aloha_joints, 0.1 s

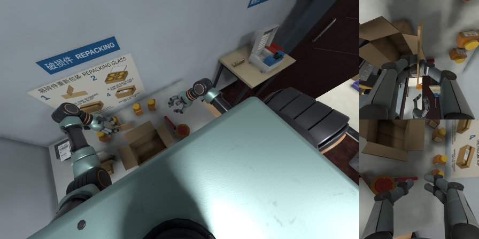R joints -10 25 117 51 -77 -1, 442 -210 286, 34 50 -80, 89 10 44, 21, tips 0 -20 146, 12 18 146, -12 18 146. L joints 27 -1 73 26 -109 168, 520 129 257, -17 -42 -89, 94 -33 -3, 0, tips 0 7 145, 12 -8 146, -12 -8 146. Torso joints 922. Base. Camera 106 -35 902, 37 -24 -90, -54 -84 0
[0.470, -0.019, 1.282, 0.449, -1.903, 2.936, 0.00, 0.000, 0.007, 0.145, 0.012, -0.008, 0.146, -0.012, -0.008, 0.146, -0.170, 0.444, 2.040, 0.893, -1.348, -0.012, 0.16, 0.000, -0.020, 0.146, 0.012, 0.018, 0.146, -0.012, 0.018, 0.146, 0.922, 0.000, 0.000, 0.000]

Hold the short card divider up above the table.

[0.586, -0.134, 1.082, 0.349, -1.818, 2.889, 0.00, 0.000, -0.004, 0.140, 0.012, 0.001, 0.142, -0.012, 0.001, 0.142, -0.134, 0.324, 1.967, 0.919, -1.286, 0.122, 0.17, 0.000, -0.020, 0.145, 0.012, 0.019, 0.146, -0.012, 0.019, 0.146, 0.922, 0.000, 0.000, 0.000]
